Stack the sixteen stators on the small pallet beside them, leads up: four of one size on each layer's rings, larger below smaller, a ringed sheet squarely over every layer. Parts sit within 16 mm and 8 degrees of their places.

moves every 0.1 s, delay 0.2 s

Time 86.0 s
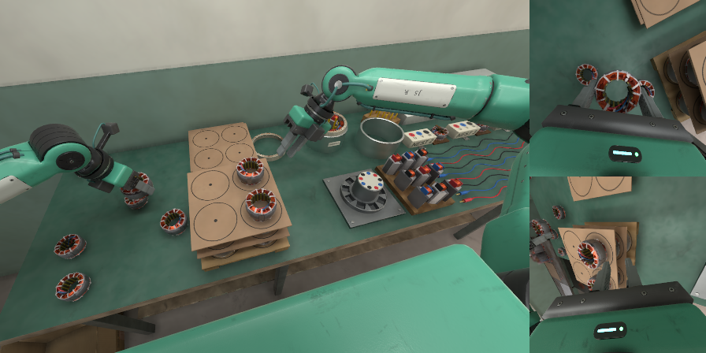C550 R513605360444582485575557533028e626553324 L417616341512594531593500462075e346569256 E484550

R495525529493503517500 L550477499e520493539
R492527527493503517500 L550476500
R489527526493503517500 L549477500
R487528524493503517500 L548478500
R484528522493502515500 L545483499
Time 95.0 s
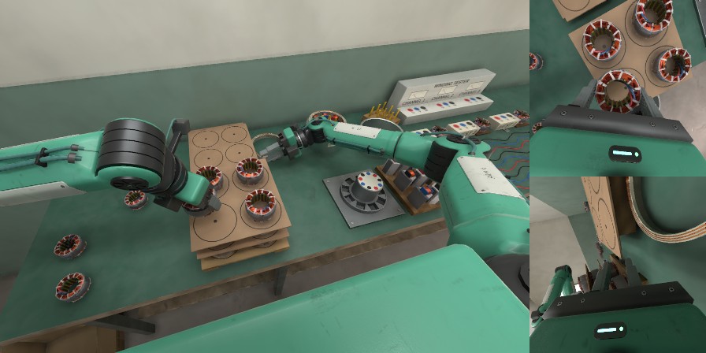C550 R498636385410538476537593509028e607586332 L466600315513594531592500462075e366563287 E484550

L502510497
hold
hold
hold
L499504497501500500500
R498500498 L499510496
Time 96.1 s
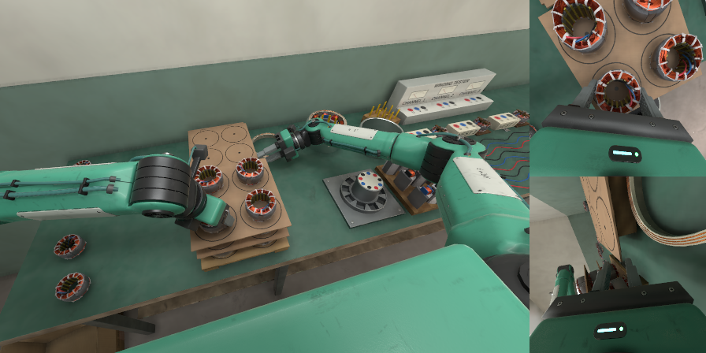C550 R493638383410537476536593510028e603588333 L470612313513594532592500462075e371571291 E484550

R491501496500501501500
R494494498498500507500
R497487498496500513500 L500497499
R498485498496500515500 L500484500
R498484498496500515472 L499469500
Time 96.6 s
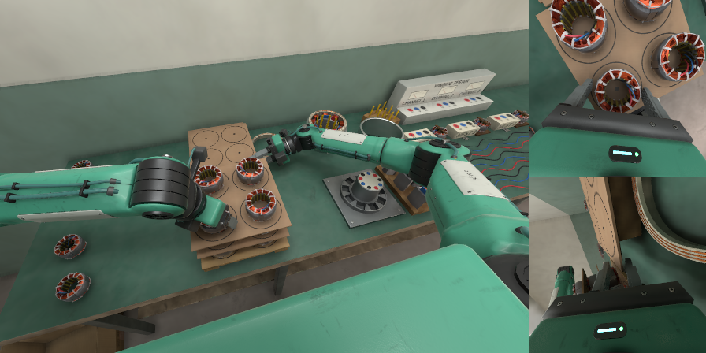C550 R488639382409533476532594509028e600591334 L470612313514594532592500462092e370571290 E484550

R499489499498500510500 L497465500
L493469502
L480481509501499501500
R499499499 L467494516501498500494
L458503520501497500500
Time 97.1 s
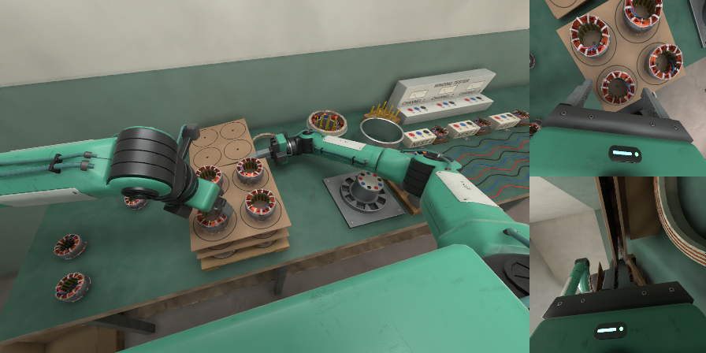C550 R487634382404513474512599504003e599598331 L468598314514594532592500462092e370563291 E484550

R499497499500500500500 L453506522502496500500e469503462
R500488499499500503500 L452508523502495501500
R500477498498500505500 L452508523503494501500
R501466497499500504500 L452508523504492501500
R501456496 L452508523504492501500
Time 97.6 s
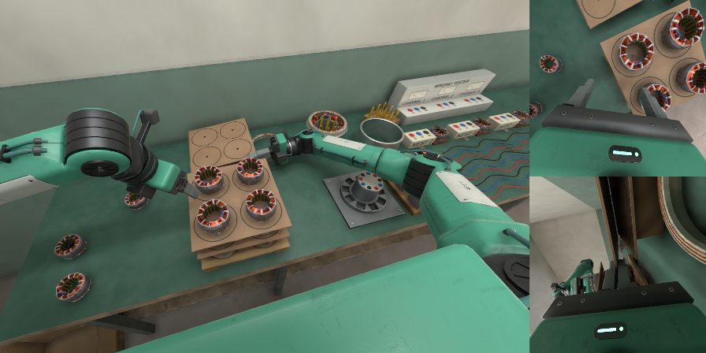C550 R487631382404510474509600503003e601598330 L444600327510593535595502468086e353564270 E484550

R502451492500500501500 L453508523504492501500
R504450486 L452508524504492501500
R507452478e522478496 L453507524504492500500
R509457471500500502500e525480492 L453507524504492500500
R511465463 L453507524505492501500e494500485
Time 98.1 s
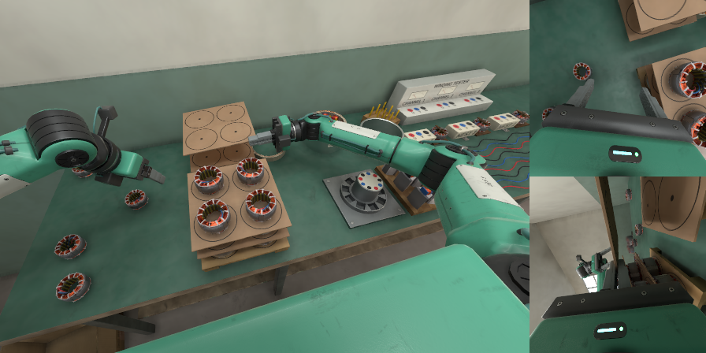C550 R488610379403507475507600502003e608590330 L420604339504591542598504482086e346566257 E484550

R513472457499499502500 L453507524505492501500
R514482453499499502500 L453507523505493500500
R514491450500499502500 L453508523505493500500
R515496449500499502500 L452508524505492500500
R515500449 L453507524505492500500
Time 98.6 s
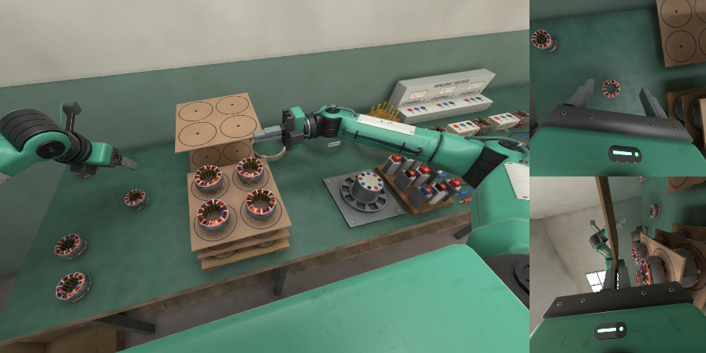C550 R493592358403504475504600501003e624581321 L393609353498587549600505496086e343567249 E484550

R515503449499500502500 L454507524505493500500
R515504449 L454507524505493500500e502503505
R515504449500499502500 L453507524505493499500e502501506
R514504450 L453507524505493499500
R513506453 L453507524505493500500
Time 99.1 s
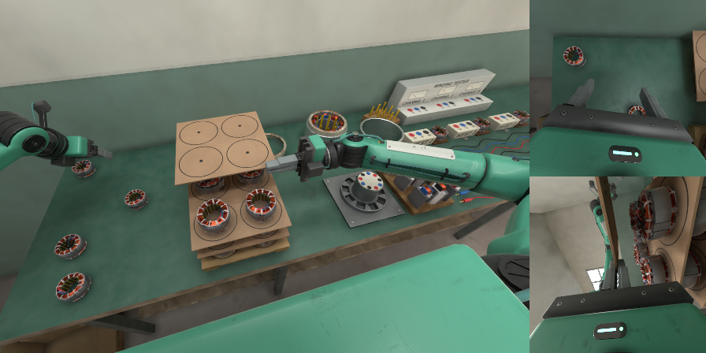C550 R501592331403501475501600500003e638579306 L367613367491583556599504511086e343570248 E484550

R512507459500500501500 L455509524505493500500
R508512472 L457514523505495500500
R505515485 L459520522504496500500
R502511494 L466528518502497499500
L476533513501498500500
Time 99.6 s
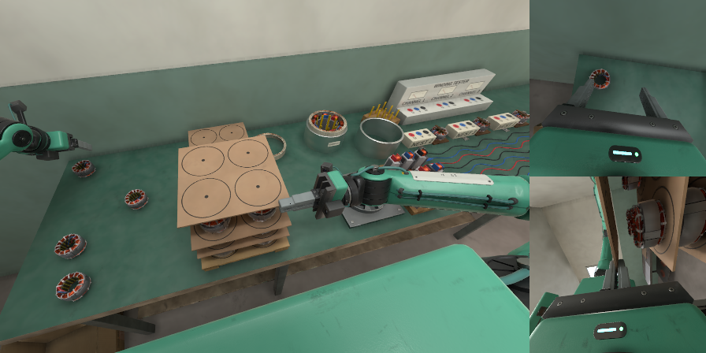C550 R507597308403500475500600500003e646575294 L341619380485578561597501523086e345573254 E484550

L487530508
L496524503501500500500
L501512501
hold
L501499499
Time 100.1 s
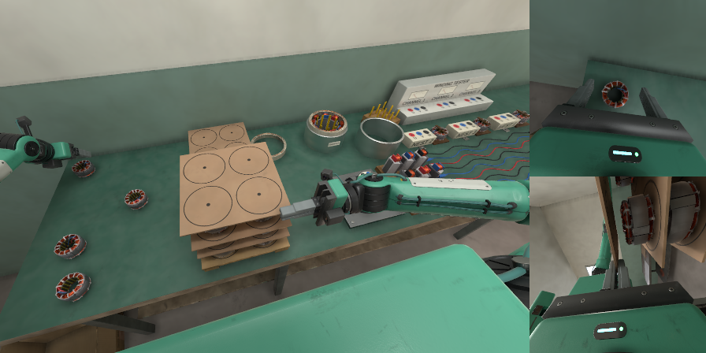C550 R508600307403500474500600500003e646576293 L329635387483576562597500526086e350580260 E484550

L501499499
hold
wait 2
R501500499 L502498500e501497503
hold
hold
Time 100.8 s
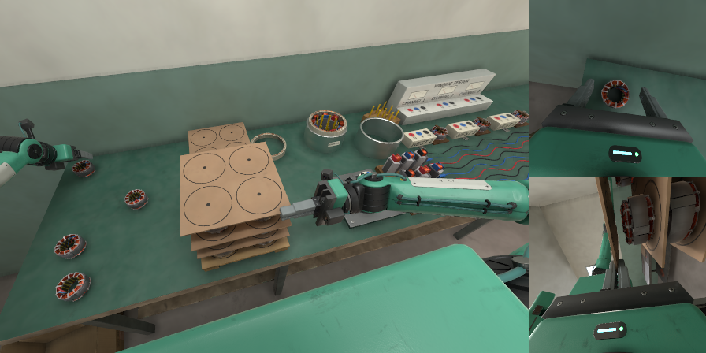C550 R508600307403500474500600500003e646576293 L329636387483576562597500526086e350581261 E484550

hold
R502506499 L500509499
R504512499501499500500 L499519499500499500500
R503511499 L500523499
R501506499501500499513 L500521499
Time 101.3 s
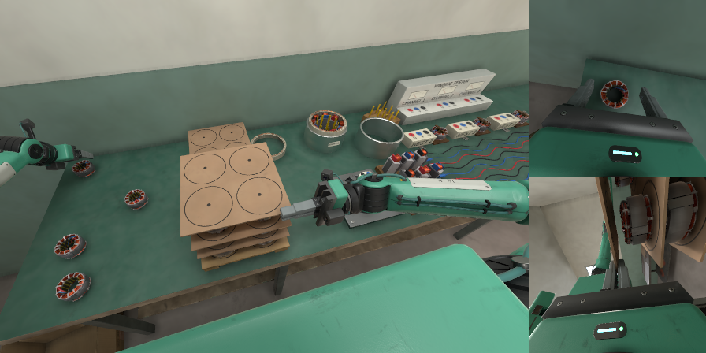C550 R508602307403500474500600500003e646577293 L329639387483576562597500526086e351582262 E484550

L500516498
R501500499500500500500 L501507499
R501500499 L501502499
hold
hold
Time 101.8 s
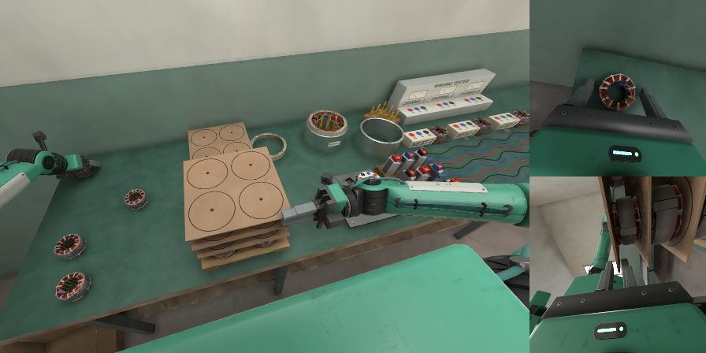C550 R509604307404501474500600501016e646577293 L329647387483576562596500526086e353585263 E484550

R500499499 L500499499500500500460
L500499499500500500460
L501498499500500500460
L501498499500500500490
R509499501 L501490499500500500490
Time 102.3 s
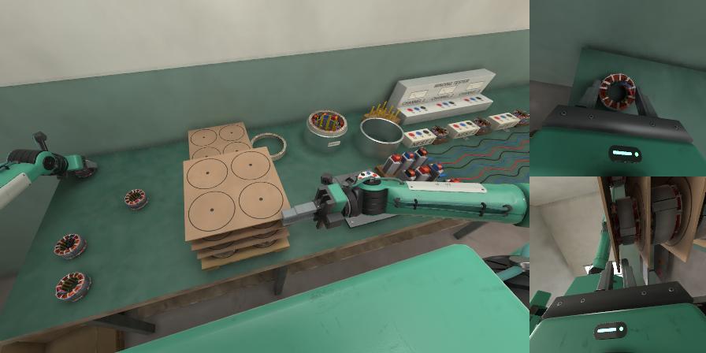C550 R509604307404501474500600501016e646577293 L329648387483576562596500526062e353585263 E484550

R523499505 L502476499500500500490
R532499510 L507460498e492481495
R532499513 L515449495e490479492
R523499522501500499500 L523449493e491482491
R511499535501500496500 L531454493e493485493
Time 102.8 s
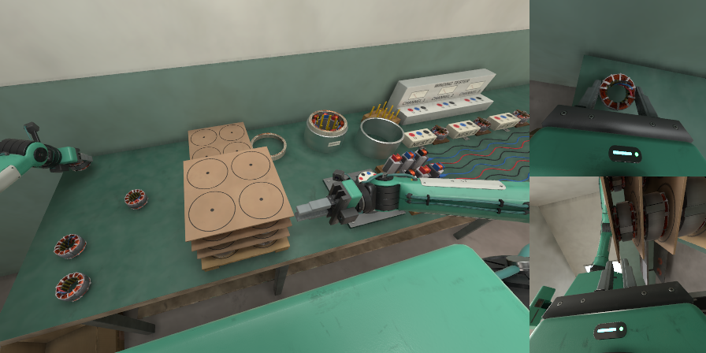C550 R519604310403501474501600501016e650571288 L331636386483577562596500527062e351581261 E484550

R499500544502500493512 L538461492e494486494
R490500547503500491500e486515526 L543467491e496489495
R485501547503500490500e482515532 L547472489e498492498
R484503547503500489500 L550476488e499494500
R484507546503500489500 L552481487e501496504
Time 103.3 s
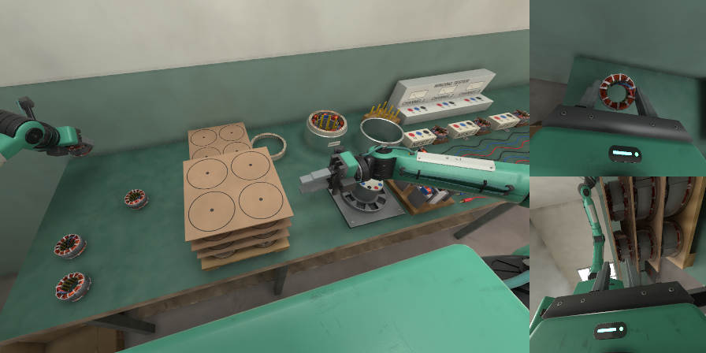C550 R520605335405515474514599505028e645573296 L353614381483577562596500527063e346571255 E484550

R483511546503501489500 L553483487e503498508
R484515545503501490500 L553486488e504499510
R485517545503501490500 L554487488e506499514
R485520544503500489500 L555487487e508500517
R485523542503500489500 L554487487e509500519
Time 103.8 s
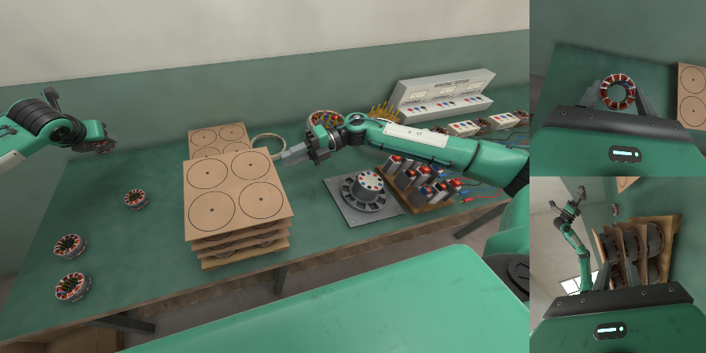C550 R512611358409533475531595509028e634578311 L378606375483577562596500526063e346570257 E484550

R485525541504501489500 L554487488e511500522
R485527540504501489500 L554487488e514498526
R483527536503500490500 L553487487
R480527529502500492500 L552488487
R479524520502501495500 L553488487
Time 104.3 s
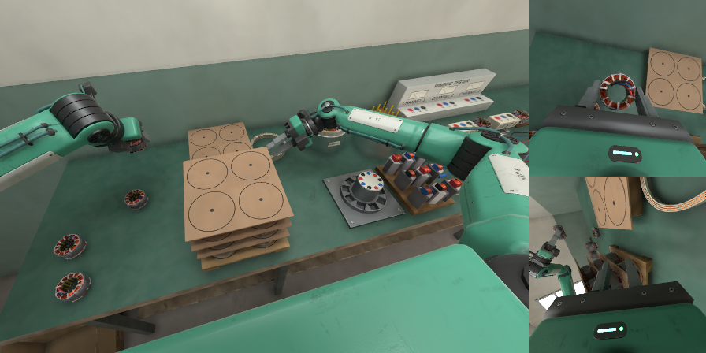C550 R504624381417552477550586514028e616580328 L407600369483577562596500527063e351569267 E484550

R480519509 L554487487
R487512502501500499500 L553487487e528495534
R495504499 L552487487e529494533
L553487487e534496534
R500499498 L553488487e536497533
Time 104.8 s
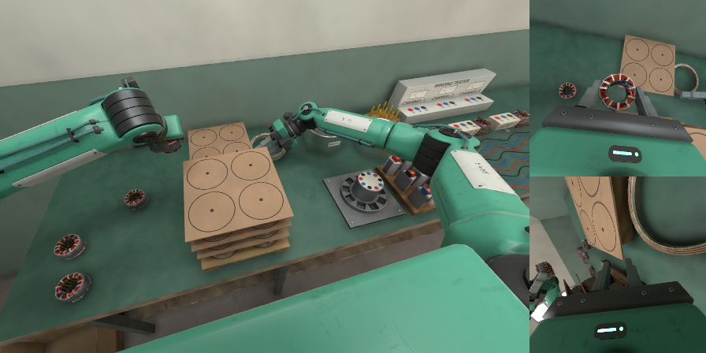C550 R495635389421557478555582515028e602584335 L436594362483577562596500527063e363568283 E484550

L552487487e539493532
L552488487e540491530
L552488487e541475528
Re497501501 L552488487e541457525
L549493487e541457520
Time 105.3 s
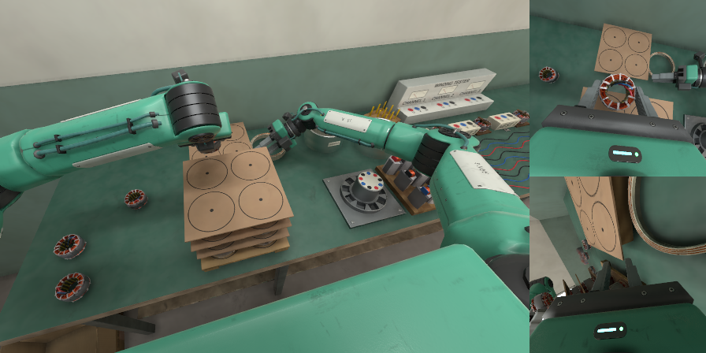C550 R494635389421557478555582515028e601584335 L468588354483577562596500526063e388561304 E484550

L542502488e537475515
L530511491
L516518495
L506515497
hold
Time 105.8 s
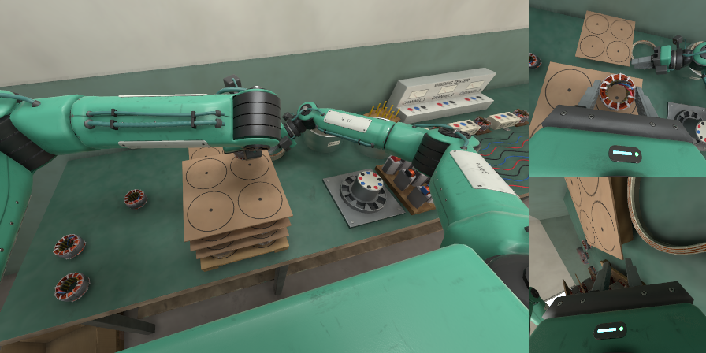C550 R494635389421557478555582515028e601584336 L488590350483577562596500526063e403549311 E484550

L500500498
hold
hold
hold
L498498498
L497498497
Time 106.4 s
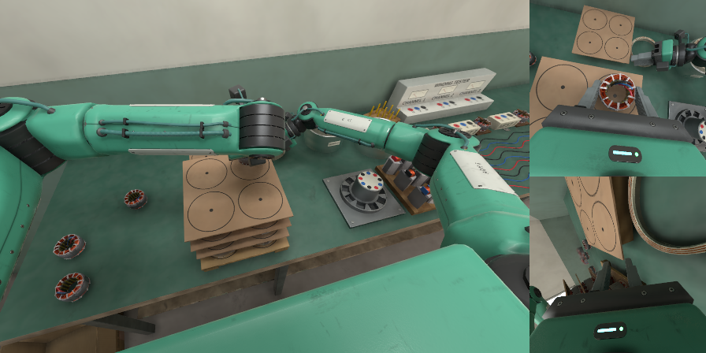C550 R494635389421557478555582515028e601584336 L489593350483577562596500526063e405552312 E484550

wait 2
R499498499
hold
L499500498501500501500
R499499498 L501505498
L503510497
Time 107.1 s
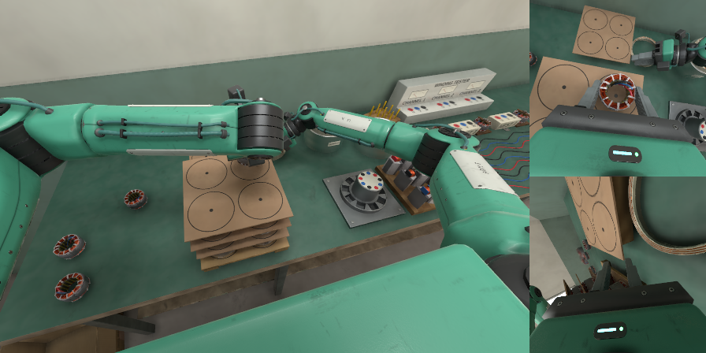C550 R494635389421557478555582515028e601584336 L488593349483577562596500526063e405552311 E484550

L502511497
L500508498
L499504498
L499502499500501500517
hold
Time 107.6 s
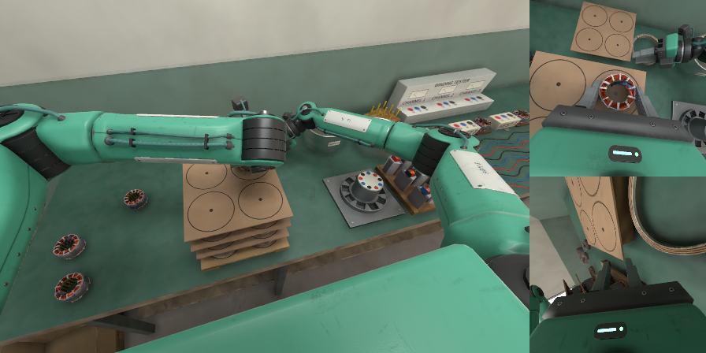C550 R494635389421557478555582515028e601584336 L489598349483576562596500526063e406555312 E484550

L500499498500500500500
hold
L499497499
L499483499e498488499
Re497500501 L497469499e498480499
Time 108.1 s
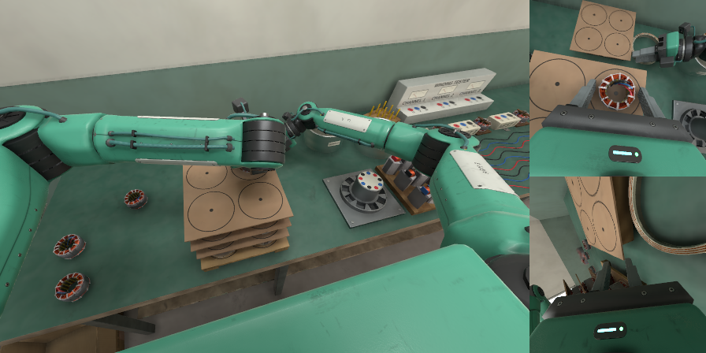C550 R494635389421557478555582515028e601584336 L489599349483576562597501526080e406556312 E484550

L491465499
L481469499499500500506e482479492
L465484499497500499500e467486485
L453494501495500498500e456496479
L447503500492500498500e451505475
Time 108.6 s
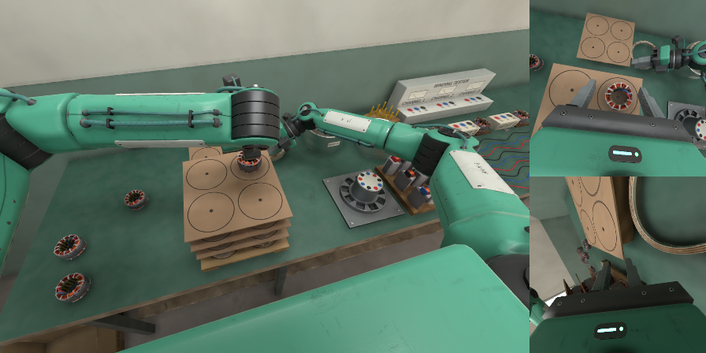C550 R494635389421557478555582515028e601584336 L483585349483577561597501525086e397545308 E484550

L447507499491500497500
L449508499490499497500
L449509499489499497500
L448509499489500497500
L447509499489500497500e466506468
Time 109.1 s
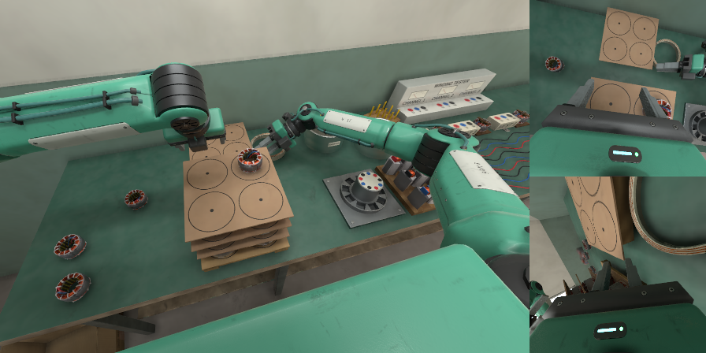C550 R494635389421557478555582515028e601584336 L458587350487586550597500526086e377549297 E484550

L447509498489500498500
L449510498490500498500
L450514499490500497500
L451518499489500497500
L452522499489500497500
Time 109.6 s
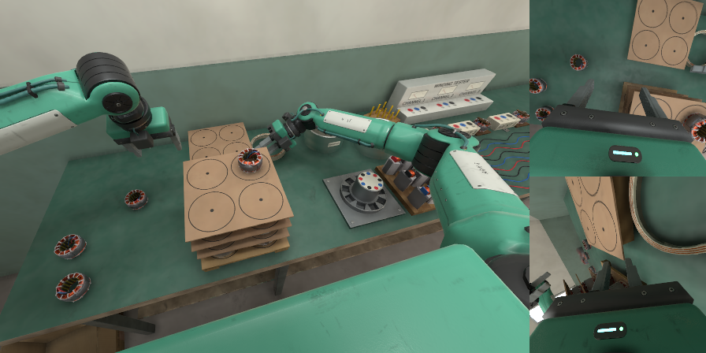C550 R494635389421557478555582515028e601584336 L429593350491595531597500525086e359553279 E484550

L455526498489500498500
L460531498490499498500e494510490
L465536498491499498500e495511491
L470542498492500498500
L477545498493500498500
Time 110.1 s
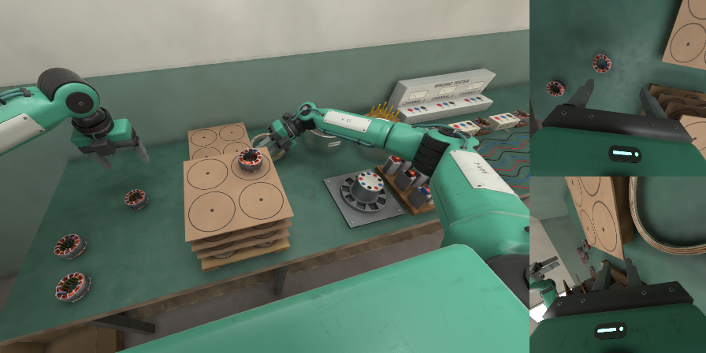C550 R494635389421557478555582515028e601584336 L402608350497600509597500526086e351560268 E484550

L484546498496500499500
L490543499
L495535499
L498526499500500500500e503508503
L500513499
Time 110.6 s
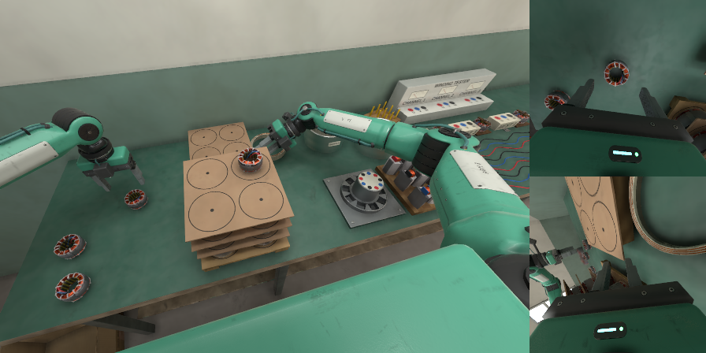C550 R494635389421557478555582515028e601584336 L393631350500600501597500526086e351569266 E484550

hold
hold
hold
hold
hold
L501499499
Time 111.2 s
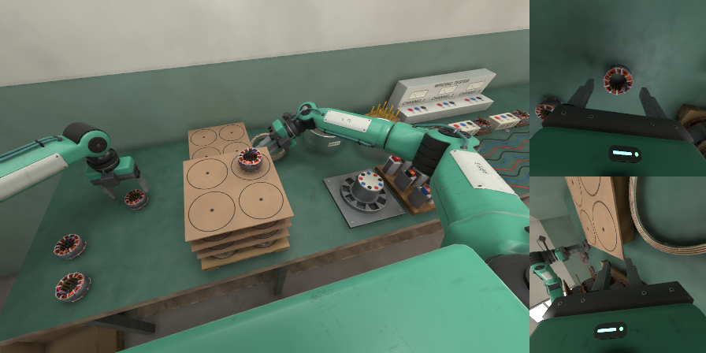C550 R494635389421557478555582515028e601584336 L392638350500600500597500525086e352571266 E484550

L502499500
hold
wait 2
L500508498
L499518498
L499523498
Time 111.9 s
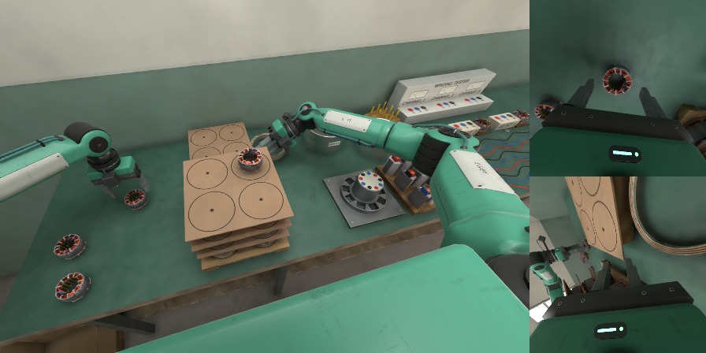C550 R494635389421557478555582515028e601584336 L392638350500600501597500526086e352571267 E484550

L500521499
L501516499500500500500
L500508499
hold
L500500499
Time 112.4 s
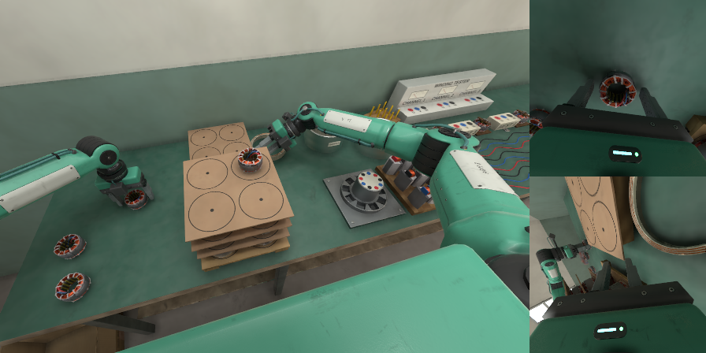C550 R494635389421557478555582515028e601584336 L392650350500600500597500526086e353576267 E484550

L500499499500500500460
L500499499500500500460
L501499500500500500460
L501499500500500500490
L501496499500500500490
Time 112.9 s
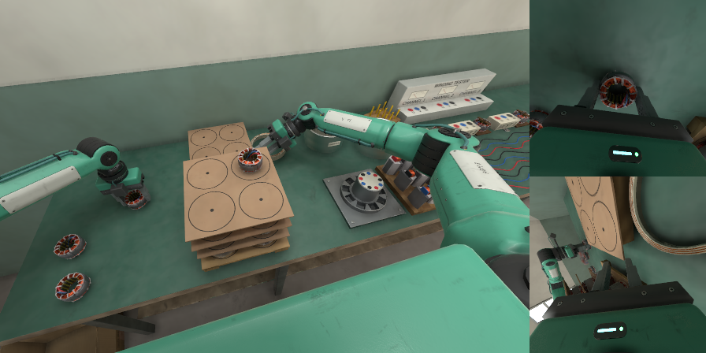C550 R494635389421557478555582515028e601584336 L392650350500600500597500526063e353576267 E484550

L501485499500500500490
L501471500
L504458499e498481503
L507450498
L512448498
L517450497
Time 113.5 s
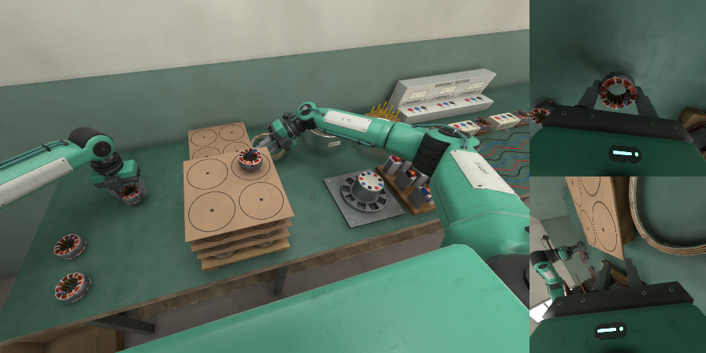C550 R494635389421557478555582515028e602584336 L393639350500600500597500526063e352572266 E484550

L523452497
L527455496
L532459495e509484516
L537464494e511485518
L542469494e514487521
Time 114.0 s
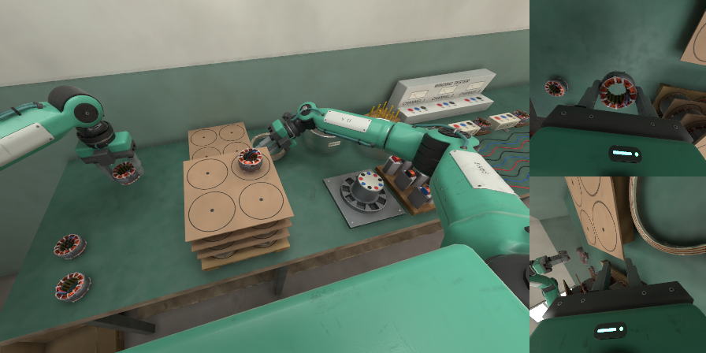C550 R494635389421557478555582515028e601584336 L403613348500600500597500526063e353562270 E484550

L544474493e516489523
L546477493e519491525
L547481493e521492525
L548481493500500500500e522490525
L548483492
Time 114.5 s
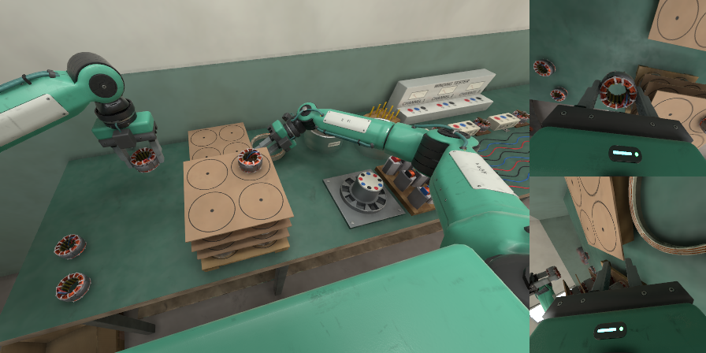C550 R494636389421557478555582515028e601584336 L426598345500600500597500526063e360556280 E484550

L548483492
L546487492
L540495493
L532504495
L520513496
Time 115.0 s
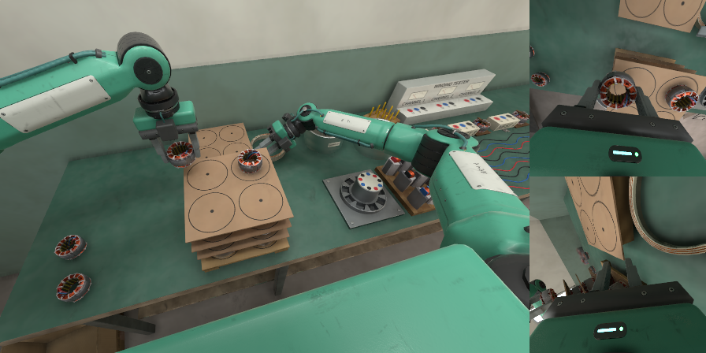C550 R494636389421557478555582515028e601584336 L454590341500600500597500526063e376551296 E484550

L509516497
L502510498e500504500
hold
hold
hold
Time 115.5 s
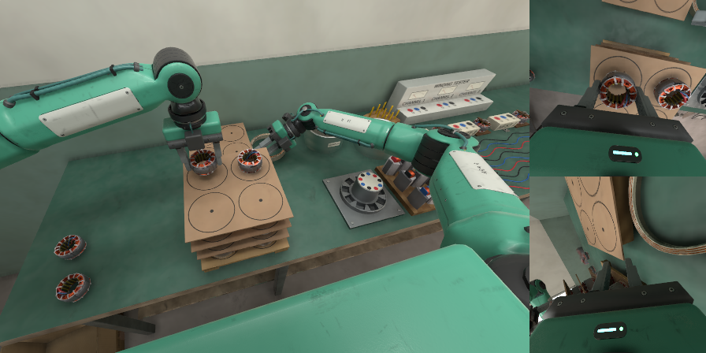C550 R494634389421557478555582515028e602584336 L462595340500600500597500526063e380552299 E484550

hold
hold
L499500498
hold
L499499498
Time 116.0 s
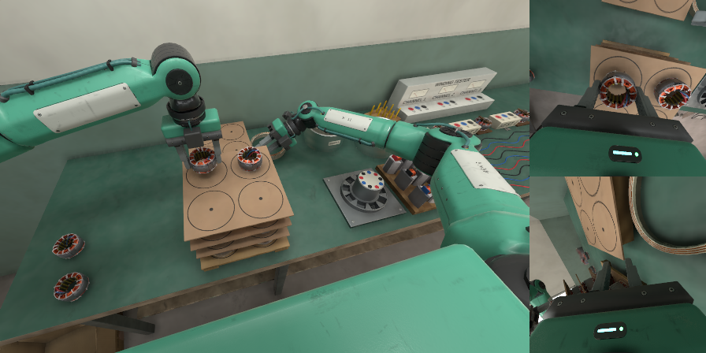C550 R494634389421557478555582515028e601583336 L462594340500600500597500526063e380551299 E484550

L499498499
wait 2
L500505498501500500500
L501511498
L501511498
L500507499
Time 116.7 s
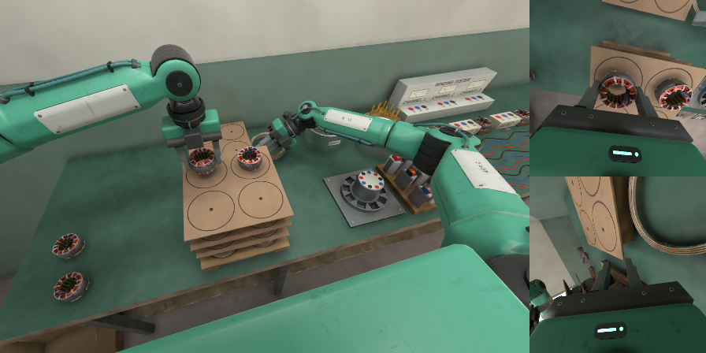C550 R494634389421557478555582515028e601583336 L462596340500600500597500526063e379552298 E484550

L499503499
L499501499500500500517
L500500498
hold
hold
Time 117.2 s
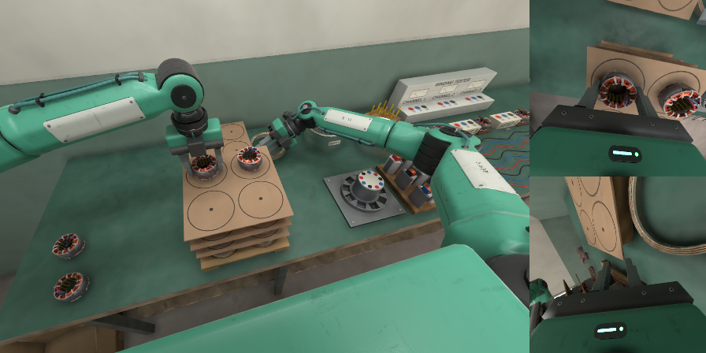C550 R494634389421557478555582515028e601583336 L462600340500600500597500526063e379555298 E484550

L499497499
L499482499
L499467499
L496461498
L489465495
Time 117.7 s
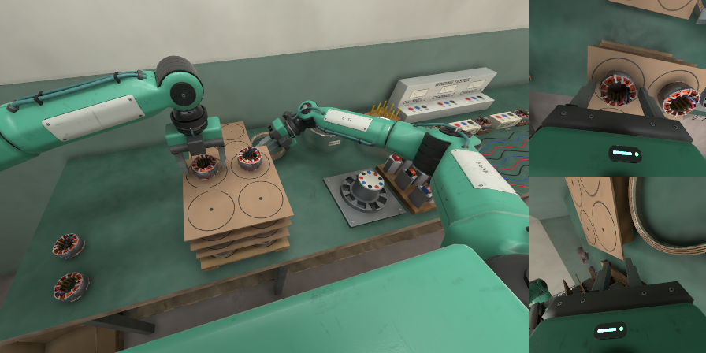C550 R494634389421557478555582515028e601583336 L462597340500600500597500526080e379553298 E484550

L477478492500499500500
L465493489500498500506e474497479
L457508486500498500500
L454517484500497500500
L453523484500496500500
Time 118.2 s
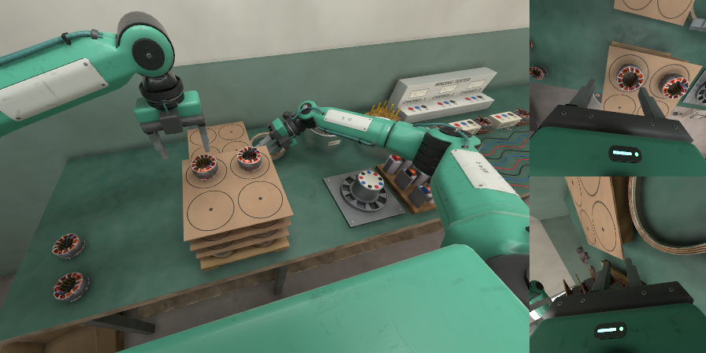C550 R494634389421557478555582515028e601583336 L450584337500600500596500527086e369548290 E484550

L454524485500496500500
L455524485500496500500
L455524485500496500500
L455524485500496501500e477509462
L455524485500496501500
